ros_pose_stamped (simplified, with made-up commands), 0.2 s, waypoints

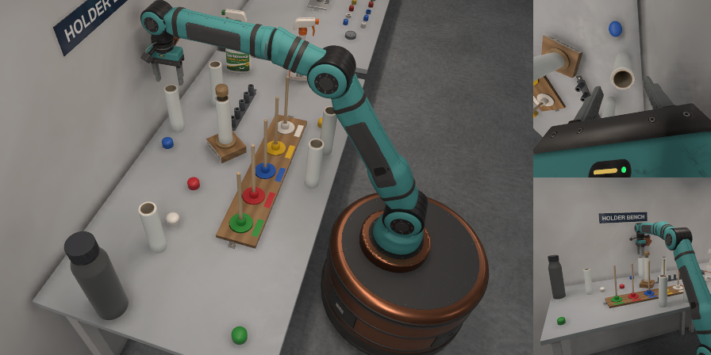R 929 -91 221, 0 0 -100, 100 -1 0, 71. Base. Camera 304 1065 1145, 16 -65 -74, -97 -25 1
pose: {position: {x: 0.9288, y: -0.0909, z: 0.2214}, orientation: {x: -0.711, y: -0.703, z: -0.001, w: 0.001}}
gripper: {position: 0.0709}
base: {forward: 0.0000, left: 0.0000, turn_left: 0.000}

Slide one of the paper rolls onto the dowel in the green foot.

pose: {position: {x: 0.9290, y: -0.0905, z: 0.2046}, orientation: {x: -0.711, y: -0.703, z: -0.001, w: 0.001}}
base: {forward: 0.0001, left: -0.0001, turn_left: 0.000}
